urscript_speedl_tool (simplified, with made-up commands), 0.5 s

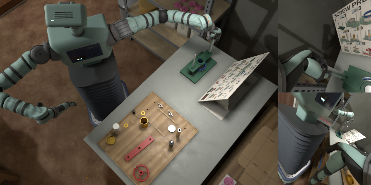R -502 1269 545, -8 96 26, 86 -7 51, 81, tips 13 -10 103, 18 89 104, 3 90 105. L 401 1201 967, -1 100 1, -95 -1 -32, 14, tips 12 -25 104, 17 -51 105, 4 -53 105. Base. Camera 1447, -5 89 45, 100 6 0

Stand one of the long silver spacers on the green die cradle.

right: speedl(in_tool([0.000, 0.000, 0.000, 0.00, 0.00, 0.00]), a=5)
right: rq_move(0)
right: set_thumb([0.000, 0.000, 0.000])
right: set_index([0.000, 0.000, 0.000])
right: set_middle([0.000, 0.000, 0.000])
left: speedl(in_tool([0.000, -0.001, 0.059, 0.00, 0.00, 0.00]), a=5)
left: rq_move(254)
left: set_thumb([0.003, -0.001, -0.001])
left: set_index([0.001, -0.001, 0.002])
left: set_middle([0.000, 0.000, 0.000])
set_base([0.000, 0.000, 0.000])
